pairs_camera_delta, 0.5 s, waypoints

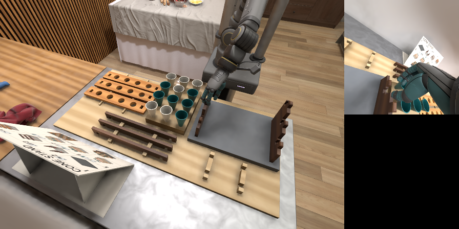R 144 -53 625, -1 64 77, -79 47 -40, 25, tips 12 20 105, 18 58 105, 4 58 105. Base. Camera 636, 1 -64 -77

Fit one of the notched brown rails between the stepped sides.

position x=-2 y=+0 z=+1 rotation rx=+0.0 ry=+0.1 rz=+0.1 grip=+1 thumb thumb_x=+0 thumb_y=+0 thumb_z=+0 index index_x=+0 index_y=+0 index_z=+0 middle middle_x=+0 middle_y=+0 middle_z=+0 | base forward=+1 left=-46 turn_left=+0.0
